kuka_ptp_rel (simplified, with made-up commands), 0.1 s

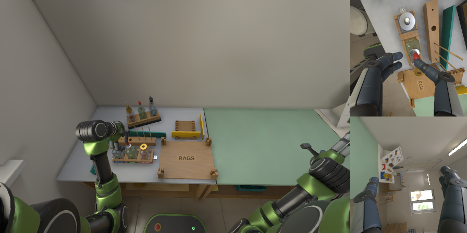R joints 53 -1 141 0 -88 0, 390 -626 343, 61 -79 4, -3 3 100, 126, tips 0 -75 146, 12 74 147, -12 74 147. L joints 15 4 137 23 -104 158, 452 273 200, 4 -1 -100, 94 -34 4, 23, tips 0 20 143, 12 -21 146, -12 -21 146. Torso joints 562. Base. Camera 107 -1 806, 66 2 -75, 3 -100 0

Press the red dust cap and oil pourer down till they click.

L: GRIP(29.0)
